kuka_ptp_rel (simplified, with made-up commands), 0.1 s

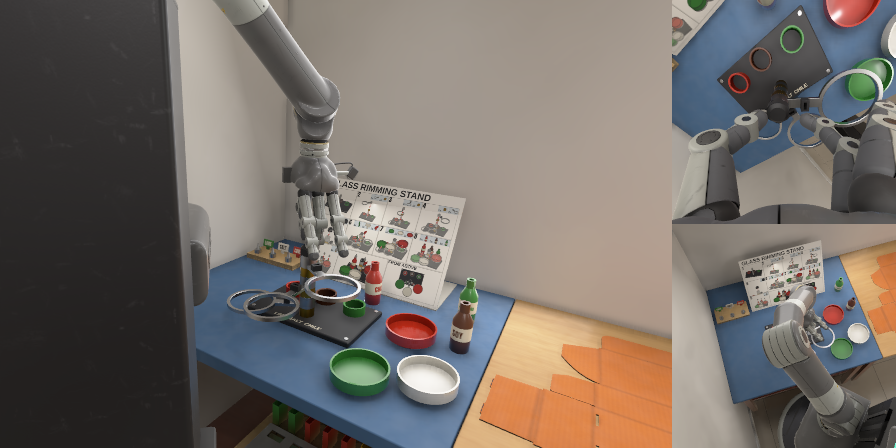R joints 2 33 -51 124 28 48 80, 360 -314 210, 1 0 -100, -99 -10 -1, 44, tips 0 -35 176, 30 117 164, 0 32 178, -30 116 165. Torso joints 883. Base. Camera -484 -128 499, 92 -26 -29, -26 -96 5

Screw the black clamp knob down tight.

PTP_REL {A1 1.02, A2 -1.62, A3 -1.07, A4 1.65, A5 -0.97, A6 -0.81, A7 -1.87}
GRIP(30.9)
SET_thumb({thumb_x 0.0, thumb_y 8.0, thumb_z 0.0})
SET_middle({middle_x 0.0, middle_y -9.0, middle_z 0.0})
